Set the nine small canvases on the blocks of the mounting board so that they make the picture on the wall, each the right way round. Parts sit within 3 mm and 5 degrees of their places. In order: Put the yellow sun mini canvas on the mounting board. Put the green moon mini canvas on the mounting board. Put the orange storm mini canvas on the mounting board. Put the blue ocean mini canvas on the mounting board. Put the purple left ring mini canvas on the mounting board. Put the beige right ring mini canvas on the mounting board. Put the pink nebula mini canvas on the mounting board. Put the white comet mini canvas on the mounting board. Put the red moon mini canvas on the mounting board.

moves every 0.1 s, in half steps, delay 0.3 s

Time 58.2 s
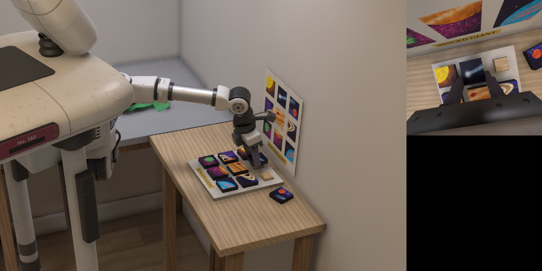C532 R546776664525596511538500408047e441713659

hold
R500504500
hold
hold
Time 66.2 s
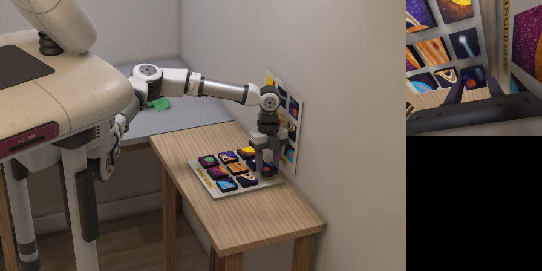C532 R556775650505599488592500539047e464705654

R498514498
R498518498
R500520498
R500516500
R500512500500500500510
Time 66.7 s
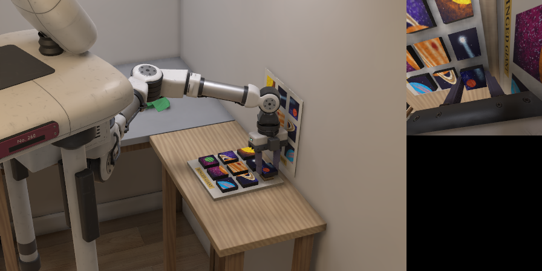C532 R556777650505599488592500538047e464705654

hold
hold
R500506500
hold
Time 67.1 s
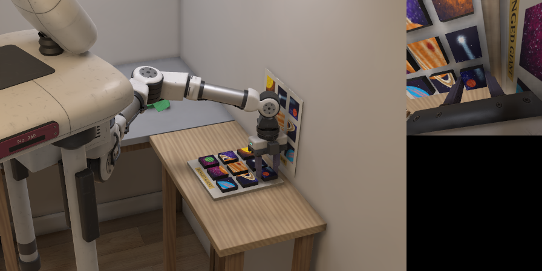C532 R556780650505599488592500538047e464707655

R500502500
hold
hold
hold
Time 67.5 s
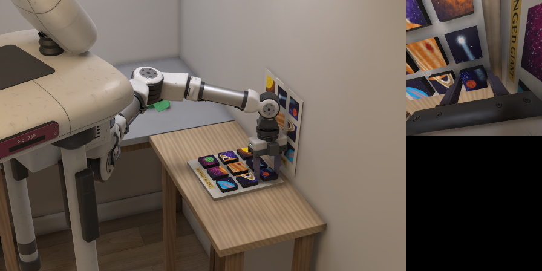C532 R556780650505599488592500538057e464707655

R500488500
R500472500e494494501
R498452502
R496434501500500500533
R487416505504500501500
